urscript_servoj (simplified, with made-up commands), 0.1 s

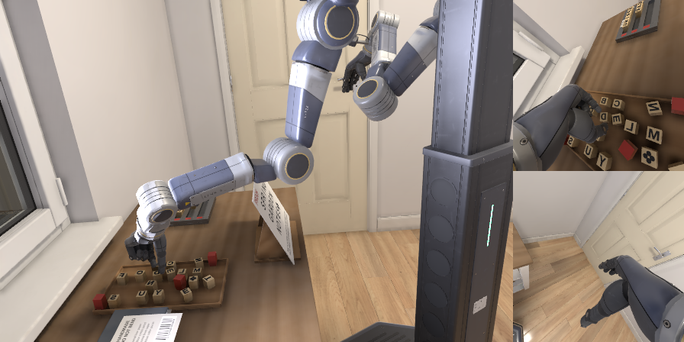R joints -66 50 72 127 -37 -97 -36, 422 -165 335, 0 0 -100, 100 0 0, 96, tips 15 -12 123, 21 106 124, 4 106 125, -13 107 122, -28 104 102. L joints 81 25 7 58 34 -73 -80, 230 634 51, 0 0 -100, -97 -25 0, 13, tips 15 -27 124, 15 -67 126, 6 -44 74, -10 -40 66, -21 -39 60. Torso joints 688. Base. Camera -587 724 550, 85 -40 -34, -46 -88 -10
right: servoj([-1.1455, 0.8683, 1.2482, 2.2243, -0.6505, -1.7011, -0.6322])
right: rq_move(0)
right: set_thumb([0.015, -0.012, 0.123])
right: set_index([0.021, 0.106, 0.124])
right: set_middle([0.004, 0.106, 0.125])
right: set_ring([-0.013, 0.107, 0.122])
right: set_little([-0.028, 0.104, 0.102])
left: servoj([1.4133, 0.4395, 0.1169, 1.0060, 0.5873, -1.2779, -1.3988])
left: rq_move(221)
left: set_thumb([0.015, -0.027, 0.124])
left: set_index([0.015, -0.067, 0.126])
left: set_middle([0.006, -0.044, 0.074])
left: set_ring([-0.010, -0.040, 0.066])
left: set_little([-0.021, -0.039, 0.060])
set_torso([0.688])
set_base([0.000, 0.000, 0.0000])

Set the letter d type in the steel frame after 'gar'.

left: servoj([1.4589, 0.5895, 0.0640, 0.7860, 0.6135, -1.4258, -1.7118])
left: rq_move(220)
left: set_index([0.015, -0.066, 0.125])
left: set_little([-0.021, -0.039, 0.059])
